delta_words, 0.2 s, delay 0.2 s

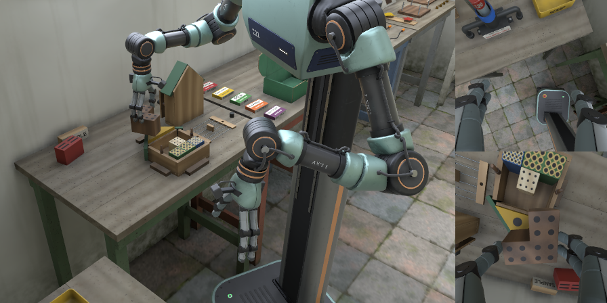R -258 786 1393, 0 100 1, -32 0 -95, 84, tips 0 -53 146, 12 48 147, -12 48 147. L 27 721 751, -23 97 -11, -44 0 90, 126, tips 0 75 145, 12 -74 147, -12 -74 147. Base. Camera 1801, 2 56 83, 100 -3 0

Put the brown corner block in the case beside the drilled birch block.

R right 64 down 2 near 28 cw 20 close 15t500512500i500491500m500491500 L right 0
